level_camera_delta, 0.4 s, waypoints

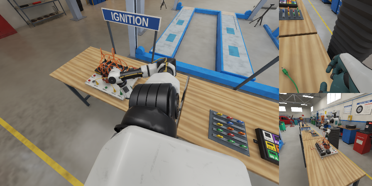R -35 607 398, 33 91 25, 41 10 -91, 14, tips 18 27 107, 17 68 108, 6 43 74, -10 40 66, -21 39 60. Base. Head -73 55. Camera 736, 0 82 57, 100 0 0

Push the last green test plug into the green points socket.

R614578562492539492500t500499500i500500500m500500500l500500500 B500500500
